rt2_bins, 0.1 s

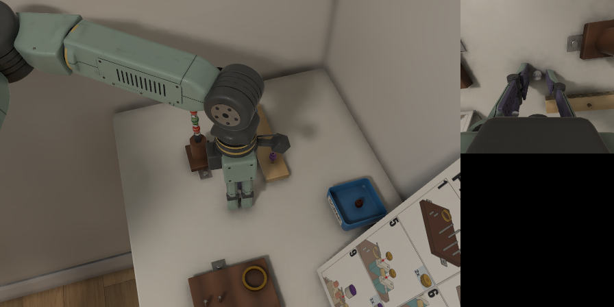R 686 -115 819, -1 0 -100, 61 79 0, 32. Camera 401 -405 1495, 40 43 -81, 70 -72 -4

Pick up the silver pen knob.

0 128 128 128 128 126 128 254
